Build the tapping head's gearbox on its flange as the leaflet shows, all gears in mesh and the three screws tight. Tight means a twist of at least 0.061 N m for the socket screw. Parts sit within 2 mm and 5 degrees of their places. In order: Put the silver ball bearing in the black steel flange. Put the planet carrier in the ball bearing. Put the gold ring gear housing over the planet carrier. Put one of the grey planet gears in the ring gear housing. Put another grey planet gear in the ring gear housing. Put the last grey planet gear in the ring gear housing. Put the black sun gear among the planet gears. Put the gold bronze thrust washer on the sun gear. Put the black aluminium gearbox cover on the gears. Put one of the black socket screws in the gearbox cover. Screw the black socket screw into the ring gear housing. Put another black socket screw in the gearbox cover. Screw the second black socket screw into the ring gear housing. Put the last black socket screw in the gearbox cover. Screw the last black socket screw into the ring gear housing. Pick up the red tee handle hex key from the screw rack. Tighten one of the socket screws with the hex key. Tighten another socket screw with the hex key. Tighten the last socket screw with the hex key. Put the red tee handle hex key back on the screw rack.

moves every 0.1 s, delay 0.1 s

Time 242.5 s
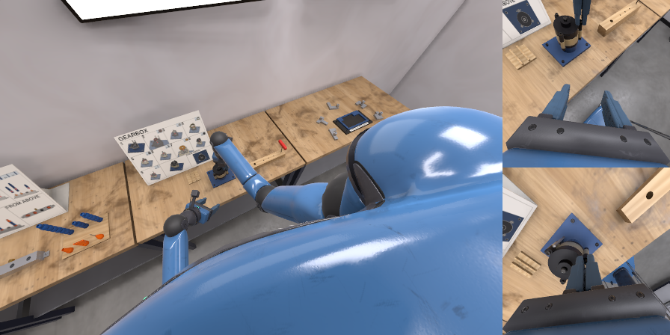C560 R461694365500600501596500473007e509641302 L448687315529576558590500456060e440649202

R499501500500559500500
R499501500500559500500
R499501500500560500500
R499501500500560501500
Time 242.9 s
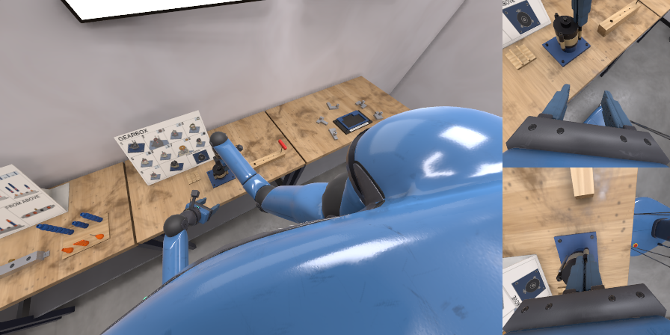C560 R461694365500600501549500413007e509641302 L448687315529576558590500456060e440649202

R499501500500559501500
R499501500500559500500
R499501500500559500500
R499501500500559501500
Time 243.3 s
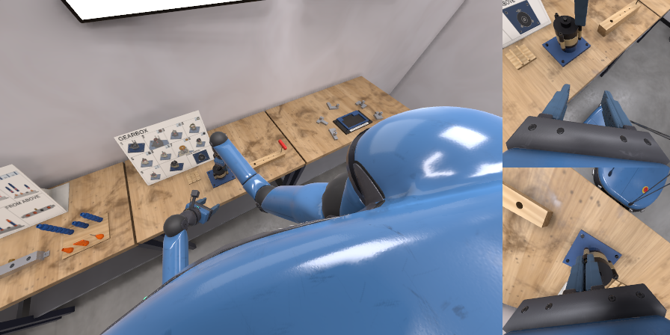C560 R461694365501600500452501412007e509641302 L448687315529576558590500456060e440649202

R499501500500559501500
R499501501500559500500
R499501501500560500500
R499501501500560501500
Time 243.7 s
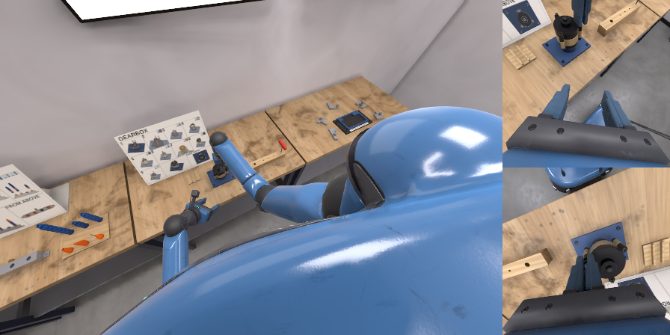C560 R461694365501600500402501482007e509641302 L448687315529576558590500456060e440649202

R499501501500559501500
R499501501500559500500
R500501501500559500500
R500501501500559500500
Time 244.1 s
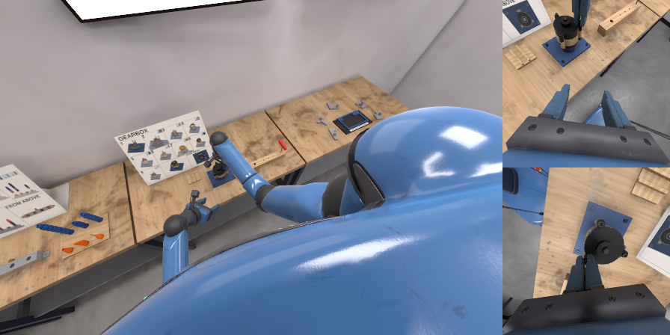C560 R461694365500600499425501566007e509641302 L448687315529576558590500456060e440649202

R500501501500560500500
R500501500501560500500
R500501500501560500500
R500501500500559500500
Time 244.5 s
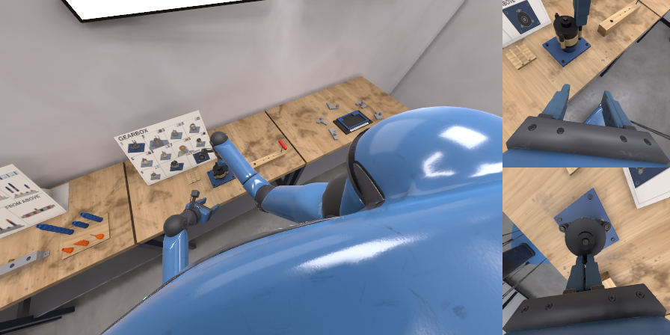C560 R461694365500600500505500600007e509641302 L448687315529576558590500456060e441649202

R500501500500555500500
R500501500500535500500
hold
hold
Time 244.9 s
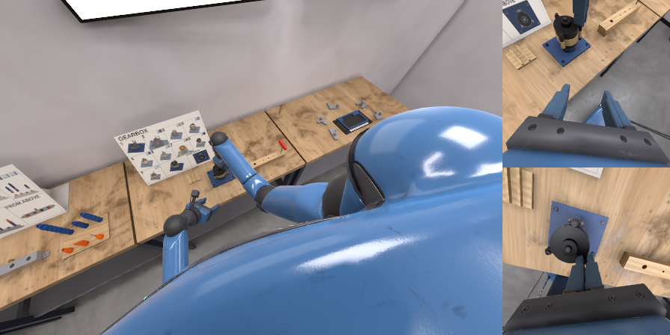C560 R461694365500600500563500577007e509641302 L448687315529576558590500456060e440649202

hold
R500501500500500500510
R500501500500500500507
hold
hold
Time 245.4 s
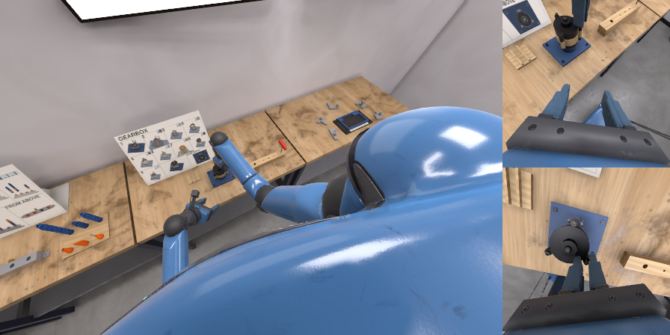C560 R461694365500600500563500577017e509641302 L448687315529576558590500456060e440649202

R500499500500487500500
R500499500500463500500
R500499500500447500500
R500499500500442500500
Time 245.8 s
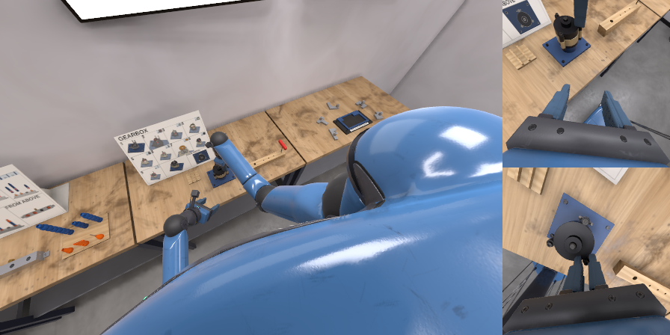C560 R461694365500600500531500595014e509641302 L448687315529576558590500456060e441649202

R500499500500441500500
R500500500500441500500
R500500500500442500500
R500500499500442500500
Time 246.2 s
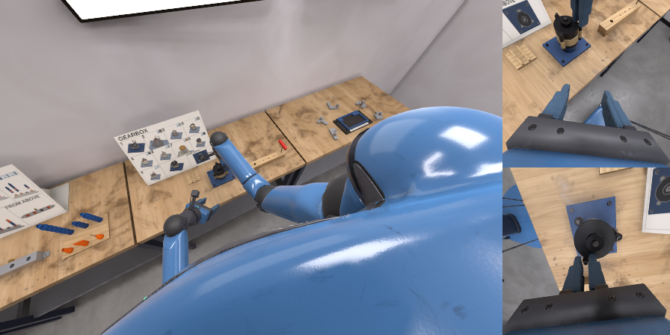C560 R461694365500600500445500584014e509641302 L448687315529576558590500456060e441649202

R500499499500441500500
R500499500500441500500
R500500500500441500500
R500500500500441500500
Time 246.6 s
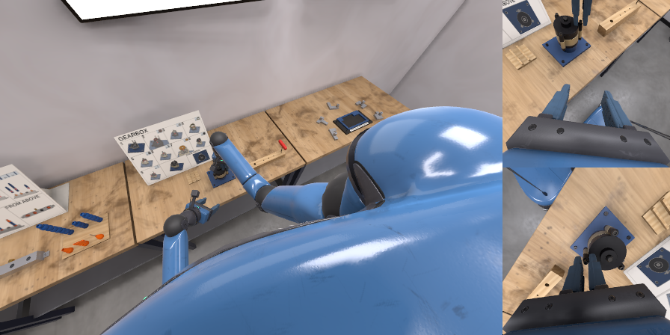C560 R461694365500600500400500510014e509641302 L448687315529576558590500456060e441649202

R500500500500441500500
R500499500500442500500
R501499500500442499500
R500500500500441500500
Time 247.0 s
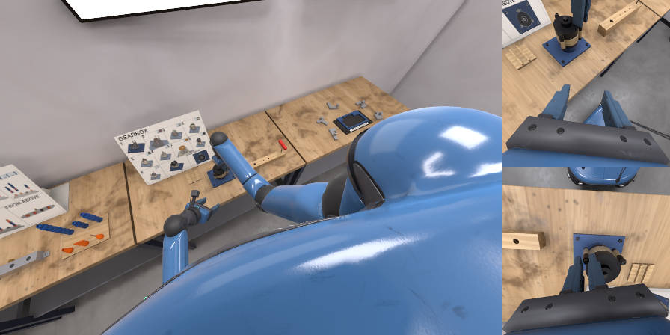C560 R461694365500600500430500428014e509641302 L448687315529576558590500456060e441649202

R500500500500441500500
R500499500500442500500
R500499500500442500500
R500500500500441500500
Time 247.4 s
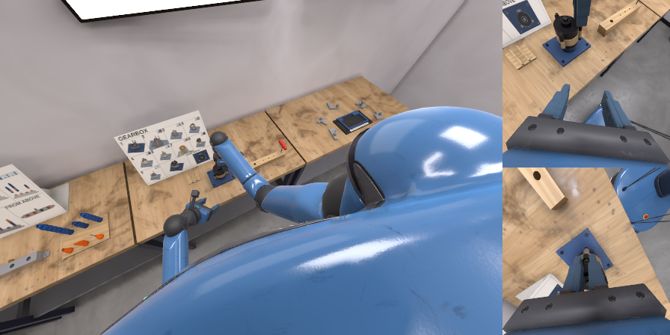C560 R461694365500600500512500401014e509641302 L448687315529576558590500456060e441649202

R500500500500441500500
R500500500500441500500
R500500499500441500500
R500499499500442500500
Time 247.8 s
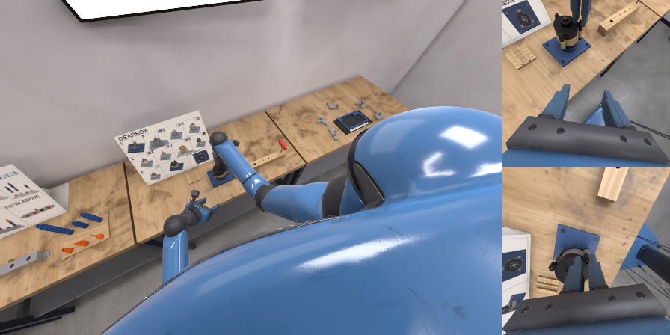C560 R461694365500600500585500448014e509641302 L448687315529576558590500456060e441649202

R500499500500442500500
R500500500500441501500
R500500500500454501486
R501500500500479500500
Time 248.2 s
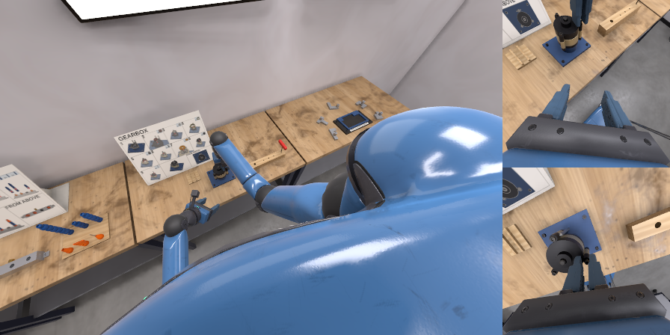C560 R461694365500600500597500523014e509641302 L448687315529576558590500456060e441649202

R500499500500495500500
hold
hold
hold
R500499500500513500500
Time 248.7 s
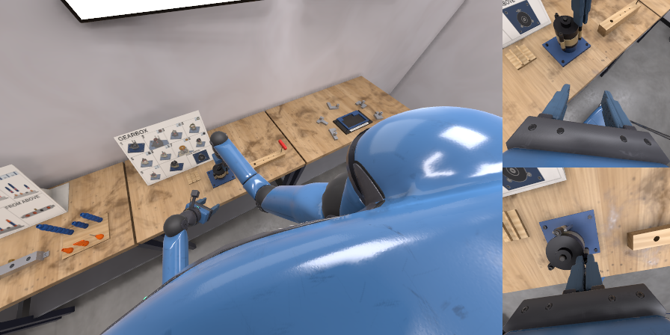C560 R461694365500600500591500541007e509641302 L448687315529576558590500456060e440649201

R500499500500537500500
R500499500500554500500
R500499500500558500500
R500499500500558500500
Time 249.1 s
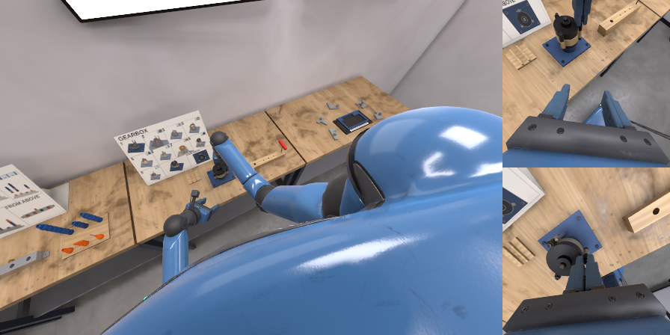C560 R461694365500600500600500494007e509641302 L448687315529576558590500456060e441649201

R499499500500559499500
R499499500500559499500
R499499500500558500500
R499499500501559500500
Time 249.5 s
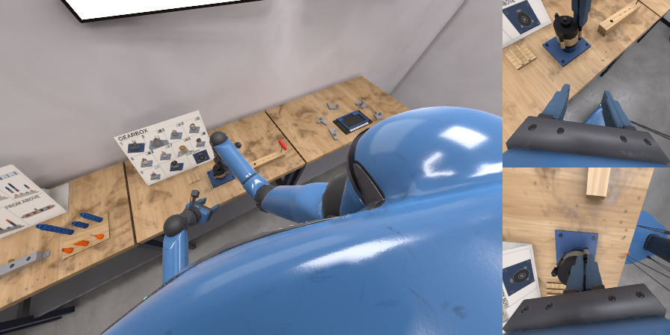C560 R461694365500600500558500418007e509641302 L448687315529576558590500456060e440649202

R499499500501559500500
R499499500500558501500
R499499500500559501500
R500499500500559500500
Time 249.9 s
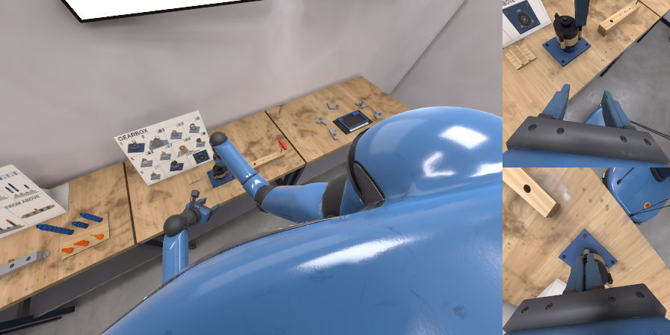C560 R461694365500600500473500404007e509641302 L448687315529576558590500456060e440649202

R500500500500558500500
R499500500500559500500
R499499500500559500500
R499499500500558500500
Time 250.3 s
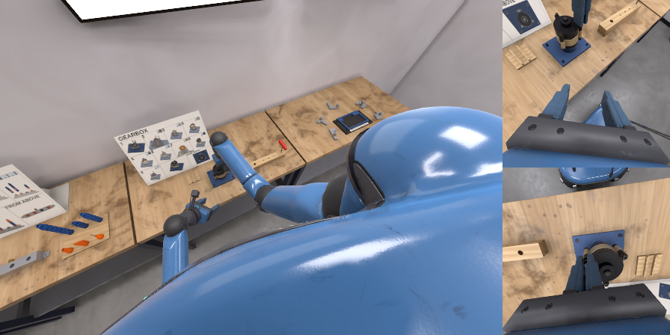C560 R461694365500600500408500462007e509641302 L448687315529576558590500456060e440649202

R500499500500559500500
R500500500501559500500
R500500500501559500500
R499500500500559500500
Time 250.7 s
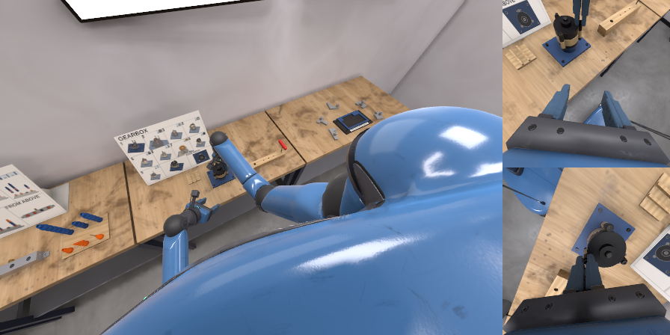C560 R461694365500600500412501548007e509641302 L448687315529576558590500456060e440649201

R499500500500558500500
R499500500500558500500
R499500500501559500500
R500500500501559500500
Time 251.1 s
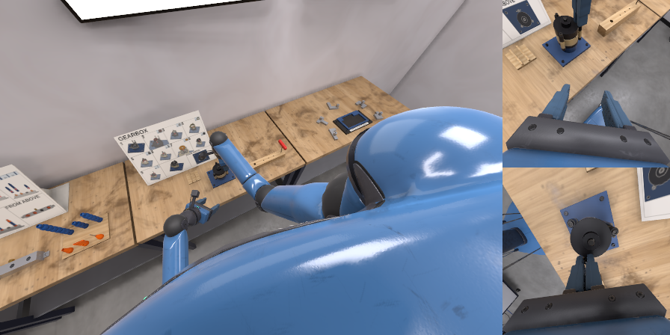C560 R461694365500600499482501598007e509641302 L448687315529576558590500456060e440649202

R500499500500559501500
R500499500500545501500
R499499500500521500500
hold
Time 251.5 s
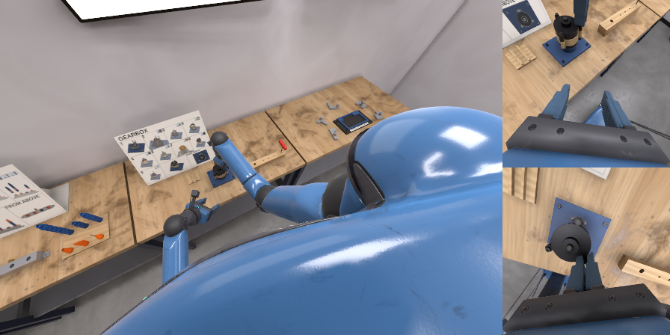C560 R461694365499600500560501580007e510641302 L448687315529576558590500456060e441649201

hold
hold
R500499500500500500510
R500499500500500500506
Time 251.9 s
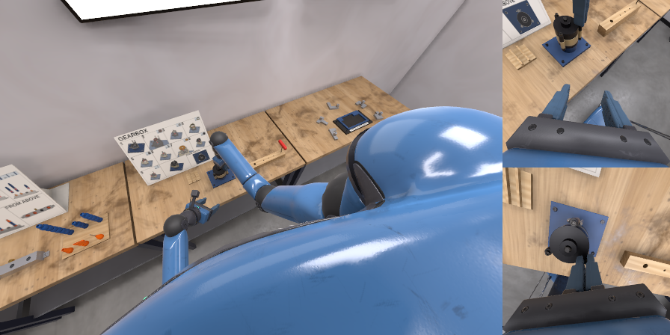C560 R461694365500600500564500577007e509641302 L448687315529576558590500456060e440649202

hold
hold
R500500500
hold
R500500500500487500500
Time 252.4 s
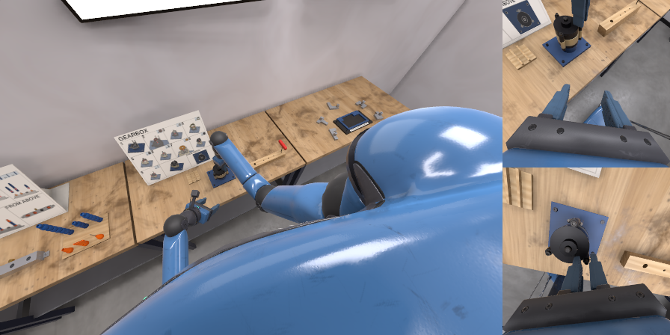C560 R461694365500600500564500577017e509641302 L448687315529576558590500456060e441649202

R500500499500463500500
R500500499500447500500
R500500500500442500500
R500500500500441500500
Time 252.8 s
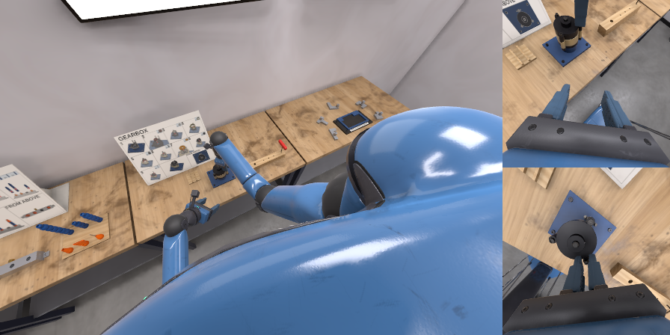C560 R461694365500600500521500598013e509641302 L448687315529576558590500456060e441649201

R500500500500441500500
R501500500500441500500
R501499500500441500500
R500499500500442500500
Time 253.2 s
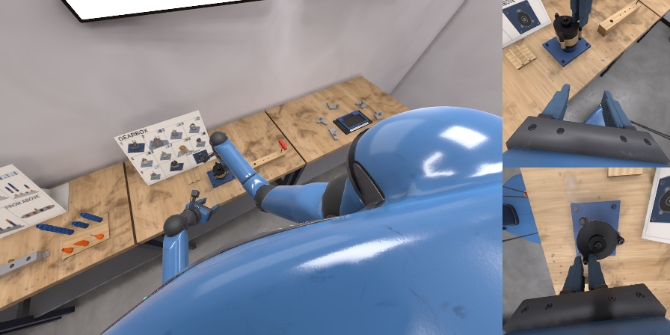C560 R461694365500600500436500577013e509641302 L448687315529576558590500456060e441649202

R500500500500442500500
R500500500500441500500
R500500500499441500500
R500500500499441500500
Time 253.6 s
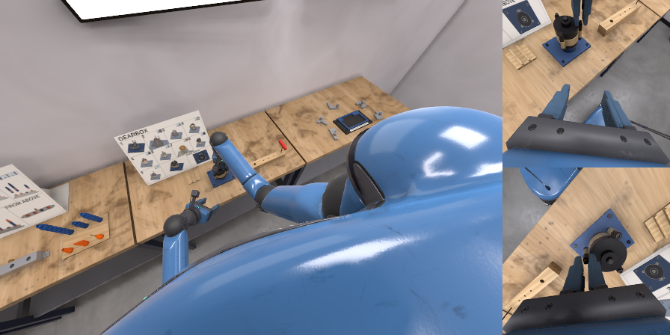C560 R461694365500600500400500498013e509641302 L448687315529576558590500456060e441649202

R500499500500442500500
R500500499500442500500
R500500499500441500500
R500500500500441500500
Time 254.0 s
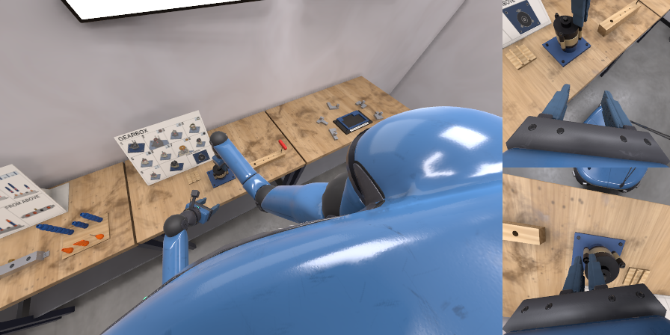C560 R461694365500600500438500421013e509641302 L448687315529576558590500456060e441649201

R500499500500441500500
R500499500500441500500
R500500500500442500500
R500500500500442500500
